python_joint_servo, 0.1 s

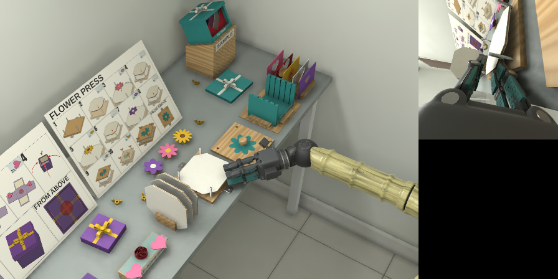R joints 121 124 59 93 153 49 3, 475 -836 841, 91 39 -16, -16 -5 -99, 24. Torso joints 540. Base. Camera 348 272 2143, 12 -68 -72, -99 -17 0
arm.servo_j([2.105, 2.167, 1.029, 1.625, 2.676, 0.852, 0.061])
arm.gripper.move(0.024)
torso.move(0.540)
base.move(0.000, 0.000, 0.000)

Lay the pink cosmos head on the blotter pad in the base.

arm.servo_j([2.114, 2.178, 1.036, 1.621, 2.660, 0.870, 0.071])
